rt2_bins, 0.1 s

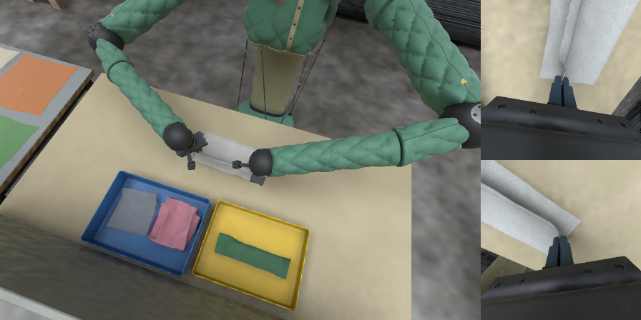R 661 -173 43, -30 5 -95, 65 -72 -24, 2. L 674 91 44, -24 0 -97, -97 1 24, 2. Base. Camera 988 84 847, -39 -9 -92, -31 95 4

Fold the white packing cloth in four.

0 129 128 127 128 128 128 255 128 128 127 128 128 128 252 128 128 128
